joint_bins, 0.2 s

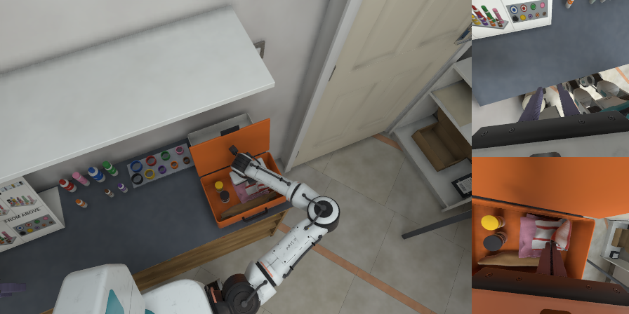R joints 110 74 -124 107 77 -80 35, 419 -469 97, 5 -25 -97, -2 -97 25, 3. L joints 112 89 -100 111 104 -98 18, 351 411 212, -2 -17 -98, -10 -98 17, 39. Torso joints 357. Base. Camera 57 -235 1281, 37 -16 -91, -40 -92 -1

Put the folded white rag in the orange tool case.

127 127 128 128 128 128 130 3 128 128 128 128 128 128 128 78 128 128 128 128
